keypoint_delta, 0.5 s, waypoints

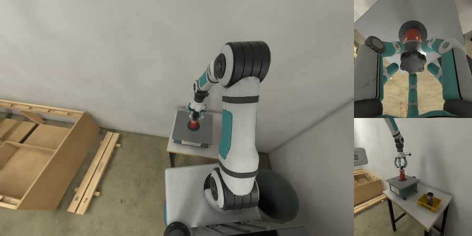R 132 756 555, 0 100 0, -10 0 -100, 59, tips 0 -38 146, 36 -12 147, 22 30 146, -22 30 146, -36 -12 146. Base. Camera 1061, 0 82 57, 100 0 0

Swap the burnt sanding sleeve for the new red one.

R500500500502501486498501514t500508500i492503500m495493500r505494500l508503500
